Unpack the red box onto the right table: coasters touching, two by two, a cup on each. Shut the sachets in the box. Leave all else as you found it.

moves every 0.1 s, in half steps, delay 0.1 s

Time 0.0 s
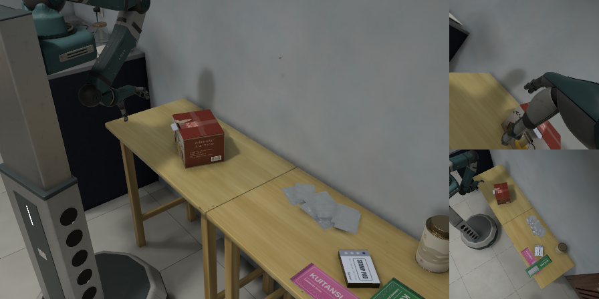C532 R413679615526588540554452569096t515488623i521606624m504606625e423583622

hold
B496500497
B486500491
B471500481
B458501472
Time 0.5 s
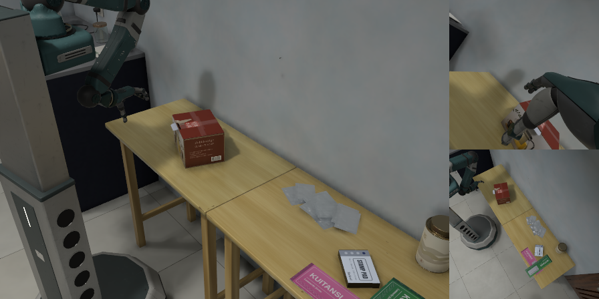C532 R412679612526588540555453569096t515488623i521606624m504606625e423583620

B447502464
B441502460
R500500500 B437502459
B438502460
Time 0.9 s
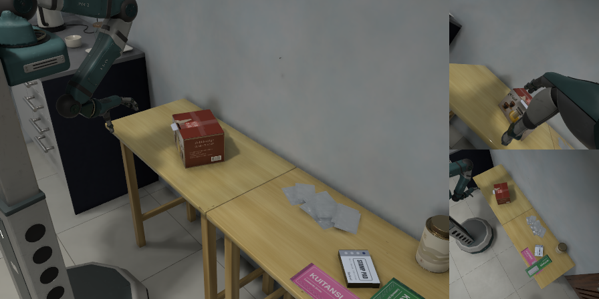C532 R405679589530588537562453562096t515488623i521606624m504606625e417583598

B441502462
B449502467
B460501474
B474501483
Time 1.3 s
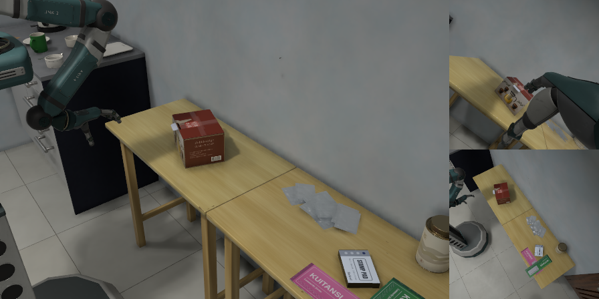C532 R394679566534588534568452555096t515488623i521606624m504606625e407583573

B488500492
B500500493
B507500484
B511500469
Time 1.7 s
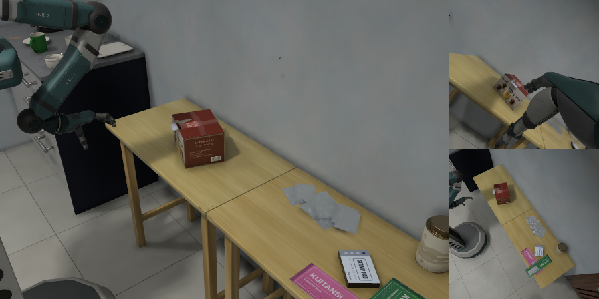C532 R392679562535588533570452553096t515488623i521606624m504606625e404583566

B514500455
B517499444
R502500500 B520499434
B523499428
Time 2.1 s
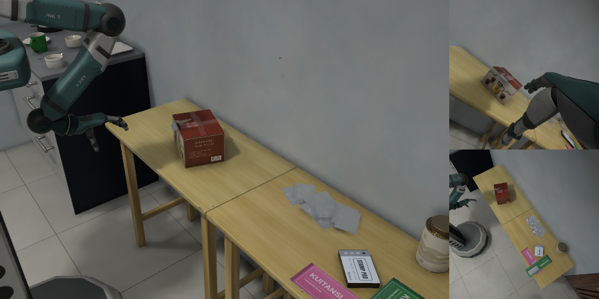C532 R405679556539588527577452543096t515488623i521606624m504606625e415583560

R502500498 B525499424
B526498420
B525498419
B524498423
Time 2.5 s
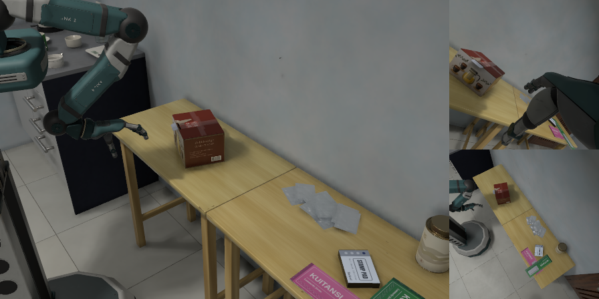C532 R424679543544588518584452525096t515488623i521606624m504606625e434583546

B522499431
B520499439
B517499447
B513499459
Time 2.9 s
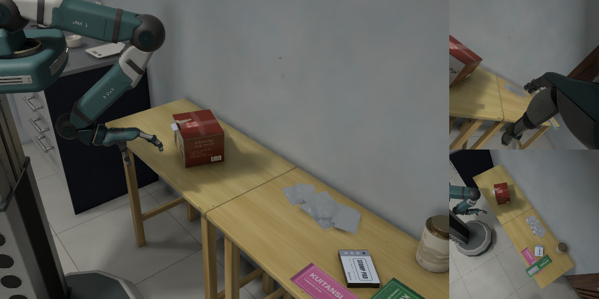C532 R437679529547588509588452508096t515488623i521606624m504606625e448583528

B509500473
R498500502 B504500487
hold
hold
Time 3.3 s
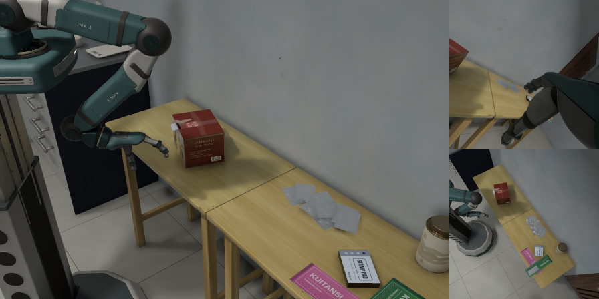C532 R441679523547588506588453502096t515488623i521606624m504606625e453583520

hold
hold
R511460529499488506500
R520420560497476512500
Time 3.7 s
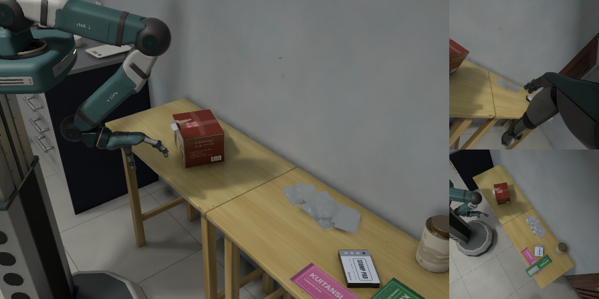C532 R441679524547588506588453503096t515488623i521606624m504606625e453583520

R534402580496472516500
R547402587496472516500
R569400597494472516500
R580402607494472516500
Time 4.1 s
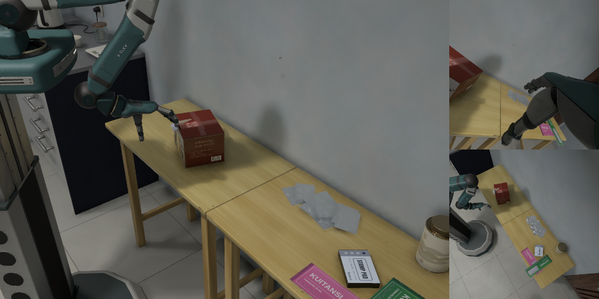C532 R449659541535593512590463522096t515488623i521606624m504606625e452551535

R563400609495474514500
R534400604493474513500
R505402593493474513500
R485402585493476513500
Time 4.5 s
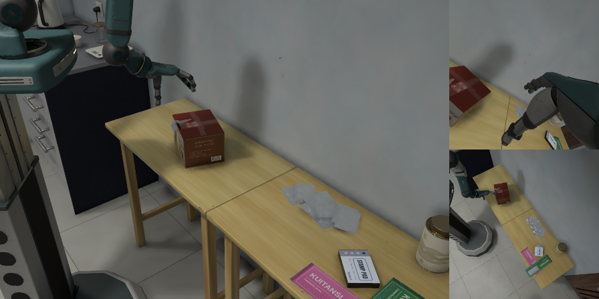C532 R460639562523596512587474541096t515488623i521606624m504606625e431511543

R468404579493476513500
R458406574493476513500
R449408565491476513500
R446408561491476511500
